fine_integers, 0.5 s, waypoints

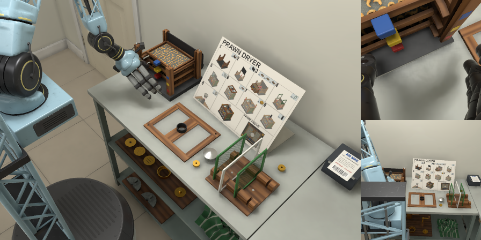R 566 -16 94, 53 -31 -79, -51 -86 0, 148, tips 0 -87 178, 30 94 177, 0 84 180, -30 94 176. Camera -138 -921 1066, 47 48 -74, 71 -71 0
56632,-1563,9411,27258,-7411,9321,14775,0,-8728,17803,3034,9369,17668,0,8377,18004,-3034,9418,17648

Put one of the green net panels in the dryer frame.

56626,-2269,11911,27269,-7419,9273,14721,0,-8568,17512,3034,8324,17754,0,8162,17798,-3034,8268,17773
